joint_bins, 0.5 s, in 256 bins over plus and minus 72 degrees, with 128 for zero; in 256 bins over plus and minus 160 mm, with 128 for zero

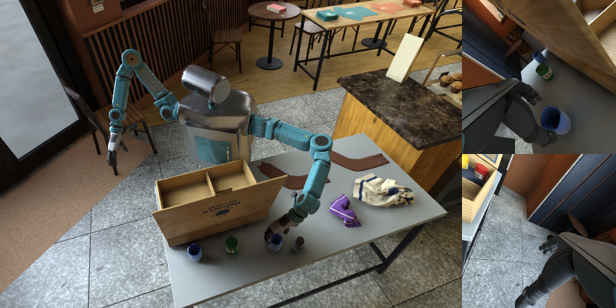R joints 27 147 -53 138 12 3 109, 348 -448 145, 0 0 -100, 100 0 0, 96, tips 15 -12 123, 21 106 124, 4 106 125. L joints 124 74 -120 87 125 -53 -51, 537 414 94, 0 0 -100, -64 77 0, 69, tips 15 -5 124, 21 -89 125, 4 -89 125. Torso joints 195. Base. Camera 1146 409 1162, -68 -21 -70, -28 96 -2

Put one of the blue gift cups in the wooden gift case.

128 128 128 128 128 128 128 255 128 128 128 128 128 128 128 128 128 122 127 128 127 129 134 125 184 128 128 128 128 128 128 128 128 128 128 128 128 128
